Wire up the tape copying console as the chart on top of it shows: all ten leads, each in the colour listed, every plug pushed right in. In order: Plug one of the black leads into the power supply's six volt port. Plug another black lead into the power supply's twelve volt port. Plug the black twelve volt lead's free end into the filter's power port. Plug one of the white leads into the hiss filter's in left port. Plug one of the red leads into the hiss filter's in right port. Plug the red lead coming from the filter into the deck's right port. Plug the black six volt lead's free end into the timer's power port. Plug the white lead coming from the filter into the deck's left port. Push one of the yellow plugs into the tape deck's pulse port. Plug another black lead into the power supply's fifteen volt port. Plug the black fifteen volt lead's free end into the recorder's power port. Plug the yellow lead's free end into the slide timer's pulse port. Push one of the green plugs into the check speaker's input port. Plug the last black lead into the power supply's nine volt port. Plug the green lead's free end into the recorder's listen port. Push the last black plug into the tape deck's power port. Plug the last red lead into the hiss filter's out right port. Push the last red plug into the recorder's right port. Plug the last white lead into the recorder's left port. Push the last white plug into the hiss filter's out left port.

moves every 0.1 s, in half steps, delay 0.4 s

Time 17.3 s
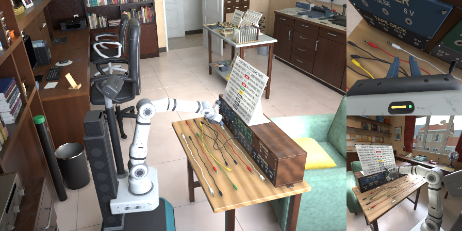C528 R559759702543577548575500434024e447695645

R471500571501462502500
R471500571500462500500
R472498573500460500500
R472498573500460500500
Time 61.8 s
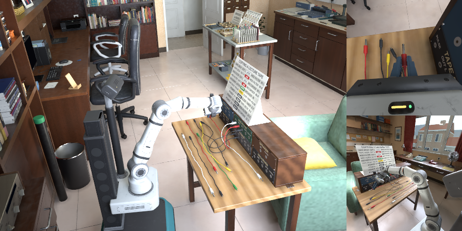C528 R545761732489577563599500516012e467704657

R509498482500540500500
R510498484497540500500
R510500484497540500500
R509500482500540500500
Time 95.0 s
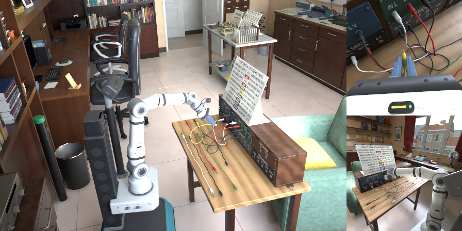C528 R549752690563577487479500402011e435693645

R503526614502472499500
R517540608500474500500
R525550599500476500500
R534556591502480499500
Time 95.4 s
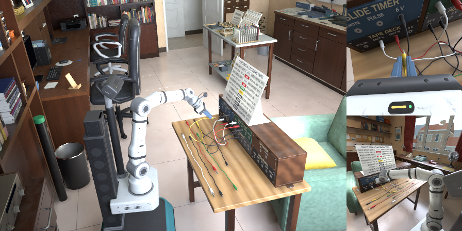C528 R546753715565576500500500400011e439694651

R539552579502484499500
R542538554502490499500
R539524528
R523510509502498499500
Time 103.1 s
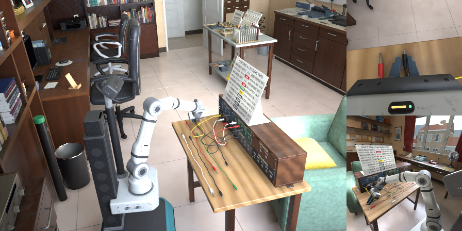C528 R519778750487577563598500520013e455700661

hold
R502476499
R503450495500502500500
R512426477500510500500
R524418460500518500500
R533414439500526500500
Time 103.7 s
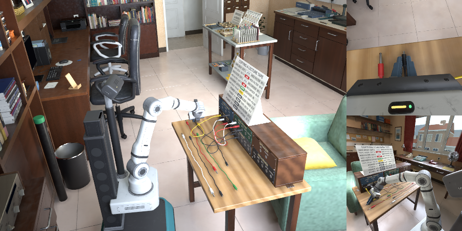C528 R519778750487577563598500520010e455700661

R537424428500530500500
R538444417500534500500
R535464411500538500500
R533484405498540501500
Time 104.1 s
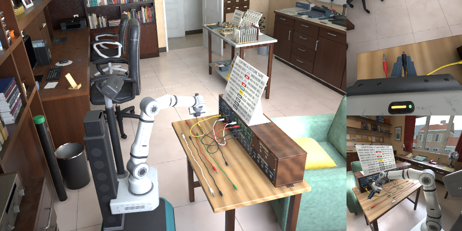C528 R522763744493576564599500511010e451698656

R530494405498540501500
R530502405500538500500
R529500403499538498500
R531500402497540500500
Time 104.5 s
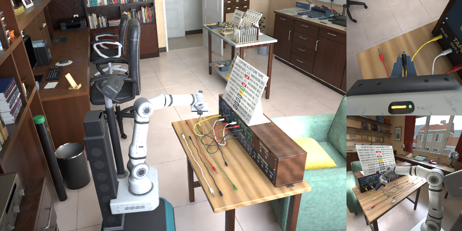C528 R530752727509576564599500485010e443694648

R529500403498540501500
R528502402500540500500
R528502402500540500500
R529500401497540500500
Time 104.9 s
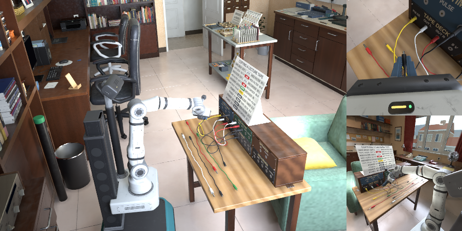C528 R536752707526576559591500459010e435693642

R531500402497540500500
R528500402498538501500
R527500400500538500500
R529500401500540500500
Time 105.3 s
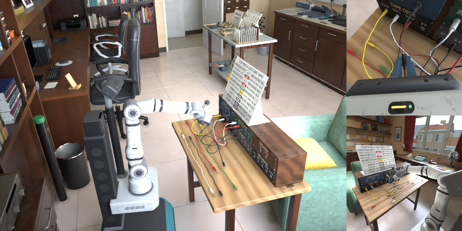C528 R542752686541576549576501435010e428692639

R533504402497540500500
R550516410497538500500
R567530421499534498500
R584544448500526500500
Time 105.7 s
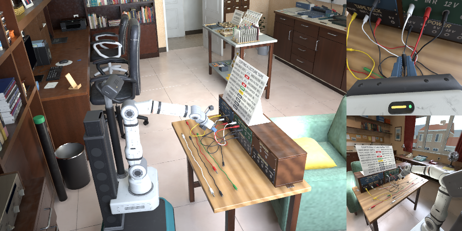C528 R548752666553577536556501417010e425692638

R592554473500518500500
R595558492500514500500
R587552498499510498500
R571536504
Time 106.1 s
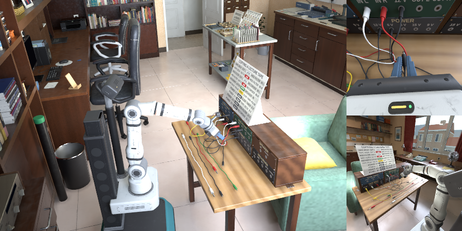C528 R559756648561577521533500405010e430692638

R549522506
R525510505
hold
hold
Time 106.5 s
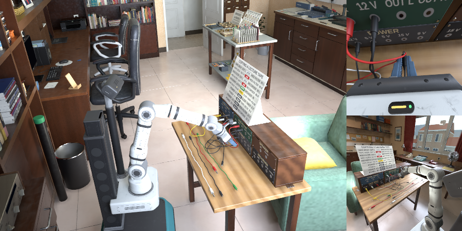C528 R577767646562577516524500403010e449695638

hold
hold
hold
R507500502500502500500
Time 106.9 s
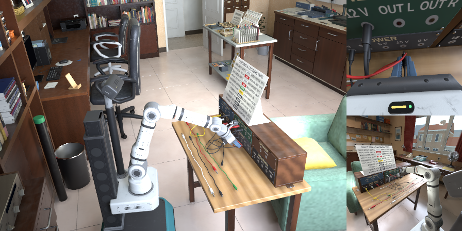C528 R582769647562577516524500403010e456697638

R515500503
R517500504
R513500503
R510498502
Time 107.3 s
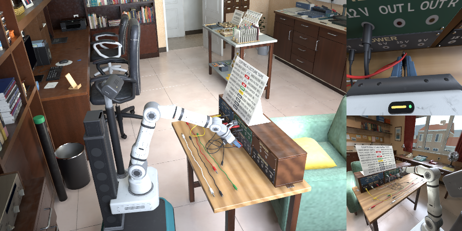C528 R582769647562577515524500403010e456697638

R511500504
R514500504
R517500504
R519500505
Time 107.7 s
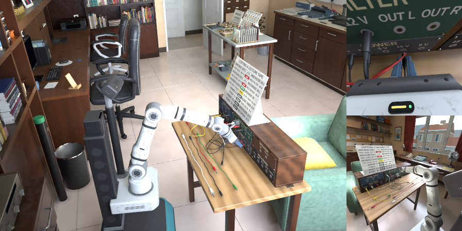C528 R585770648562577515523500403010e458698638

R522500505
hold
R514500504
hold
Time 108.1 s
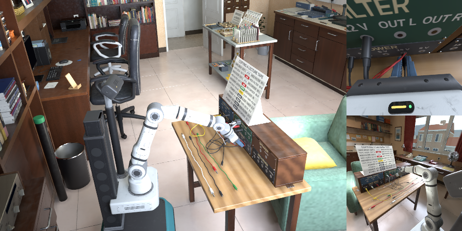C528 R587769648561577515523500403010e461699638

hold
R507500502
R503500500500500497514
hold
R500500500
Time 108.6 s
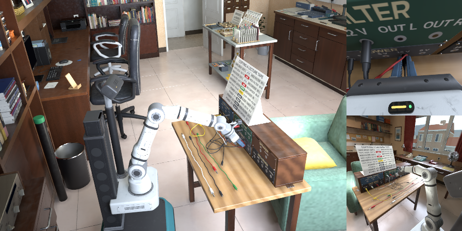C528 R588769649561578515524500403010e462699638

hold
R496498498
R483484496
R464468491500502500500
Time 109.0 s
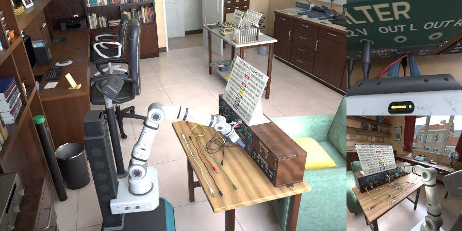C528 R588769649562577515524500403024e462699638

R442448483500508500500
R426440476500516500503
R422438471500528500503
R429448471500536500503
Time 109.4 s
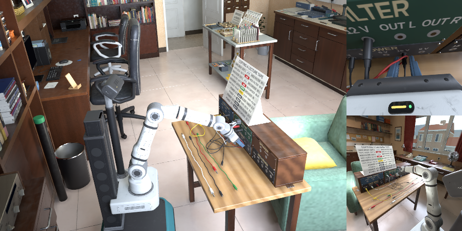C528 R586768648562577515524500403024e460699638

R450466474500538500500
R470480476500540500500
R486494480501540502500
R490498482500540500500
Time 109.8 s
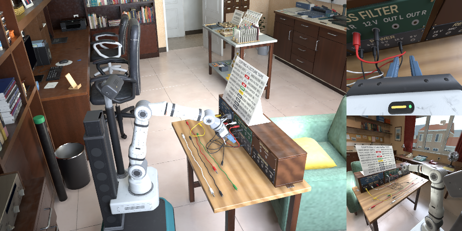C528 R571756643564577506509500400027e444694638

R493500482500540500500
R494500484500540500500
R494500484500540500500
R493500485500540500500
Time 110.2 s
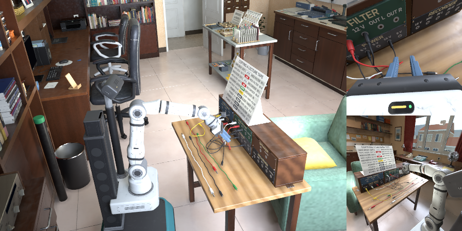C528 R566752638563577489482500402027e436693639

R492500484500540500500
R492500484500540500500
R492500484500540500500
R491500486501540502500
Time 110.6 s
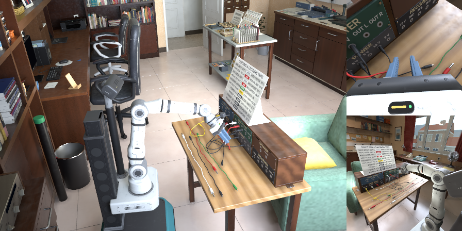C528 R564752635557577471455500411027e438693640

R491500486500538500500
R489500486498538501500
R489500486498540501500
R490500488500540500500
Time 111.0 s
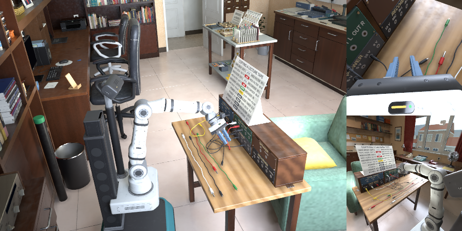C528 R562752632547577456431500427027e443694641

R490500488500540500500
R490500488500538500500
R490500488500538500500
R489500486500540500500
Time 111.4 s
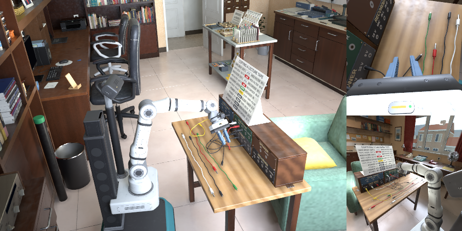C528 R560752629532577445414500449027e449695643

R488502489500540500500
R488506489500540500500
R487516490500538500500
R485528489501538502500
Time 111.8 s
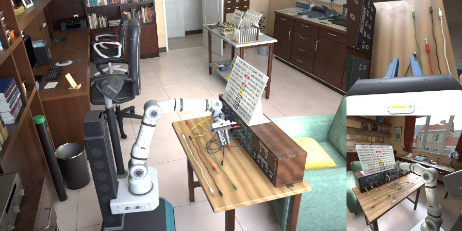C528 R558752626516577438403500475027e456698644

R483538488500538500500
R483544488498536501500
R486540493498528501500
R492530496500518500500
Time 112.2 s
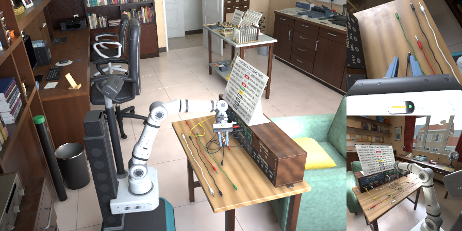C528 R556754624498577436400500503027e464701645

R495516497500510500500
hold
hold
hold
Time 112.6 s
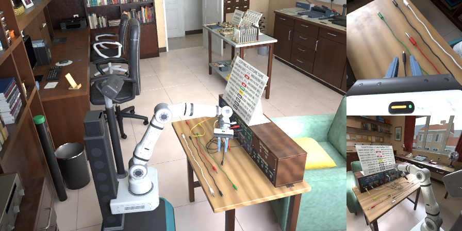C528 R553762622483576437403500525027e470704645

R500516490502498499495
R499534477502496499500
R498550473500496500500
R499554480500496500500
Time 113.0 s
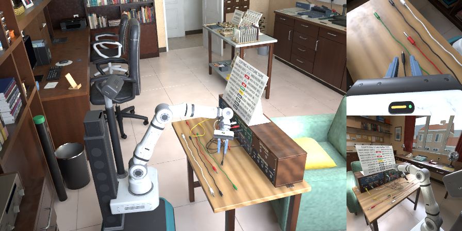C528 R552764622482576438404500528027e472704645

R501548489
R501534494500498500500
R500518500
hold
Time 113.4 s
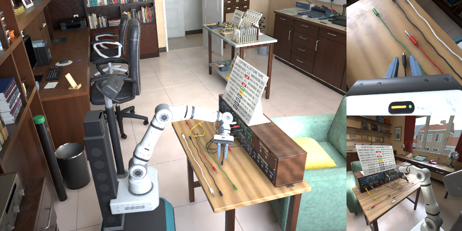C528 R552771618483577438404500526027e471704644

hold
R500500500500500500478
hold
hold
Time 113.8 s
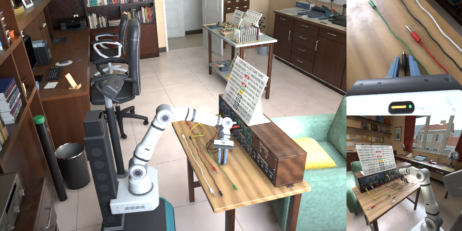C528 R552778617484577438403500525022e473705643

hold
hold
hold
hold
hold
